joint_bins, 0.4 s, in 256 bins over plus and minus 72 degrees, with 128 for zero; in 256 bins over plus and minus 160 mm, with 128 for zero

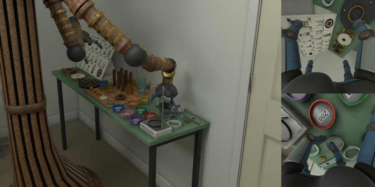R joints 40 49 -100 73 54 -76 26, 644 -195 44, -8 -2 -100, 96 27 -9, 15, tips 0 -17 179, 146 0 157, 0 17 179, -146 0 157. L joints -63 31 132 132 -5 -79 -9, 396 582 246, 39 42 -82, -23 -82 -53, 195, tips 0 110 179, 110 0 179, 0 -110 179, -110 0 179. Torso joints 532. Base. Camera -257 -1940 951, 37 85 -37, 92 -39 0

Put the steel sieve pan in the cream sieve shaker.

126 126 129 123 127 131 126 5 128 132 128 128 128 128 128 124 128 128 128 128 128 128 128 128 128 128 128 255 128 128 128 128 128 128 128 128 128 128 128 128 128 128 128 128
